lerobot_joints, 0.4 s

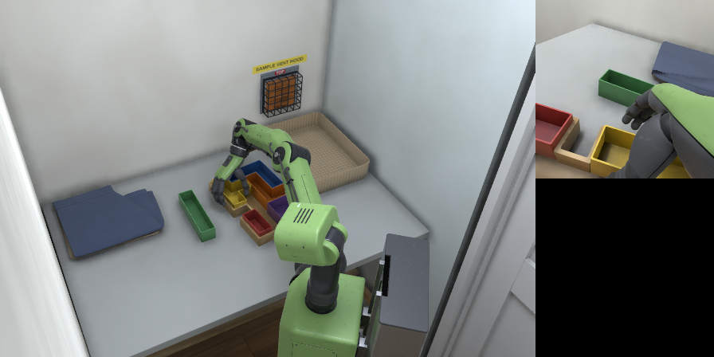R joints -53 116 43 91 93, 398 -550 52, -29 25 -93, 72 70 -4, 72, tips 15 3 124, 21 90 125, 4 90 126, -13 91 122. Torso joints 496. Base. Camera 21 757 1305, 15 -74 -65, -98 -22 2
{"j1.pos": -52.8, "j2.pos": 116.0, "j3.pos": 42.6, "j4.pos": 90.7, "j5.pos": 92.6, "grip.pos": 75, "thumb_x.pos": 15.1, "thumb_y.pos": 2.9, "thumb_z.pos": 124.4, "index_x.pos": 21.1, "index_y.pos": 90.1, "index_z.pos": 125.3, "middle_x.pos": 3.8, "middle_y.pos": 90.5, "middle_z.pos": 125.5, "ring_x.pos": -12.6, "ring_y.pos": 90.8, "ring_z.pos": 121.8, "t1.pos": 495.6, "forward.pos": 0.0, "left.pos": 0.0, "turn_left.pos": 0.0}

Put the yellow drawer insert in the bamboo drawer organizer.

{"j1.pos": -51.7, "j2.pos": 116.3, "j3.pos": 44.8, "j4.pos": 83.8, "j5.pos": 87.0, "grip.pos": 75, "thumb_x.pos": 14.4, "thumb_y.pos": 2.3, "thumb_z.pos": 124.6, "index_x.pos": 21.2, "index_y.pos": 90.3, "index_z.pos": 125.3, "middle_x.pos": 3.8, "middle_y.pos": 90.6, "middle_z.pos": 125.5, "ring_x.pos": -12.7, "ring_y.pos": 91.6, "ring_z.pos": 122.1, "t1.pos": 495.7, "forward.pos": 0.0, "left.pos": 0.0, "turn_left.pos": 0.0}
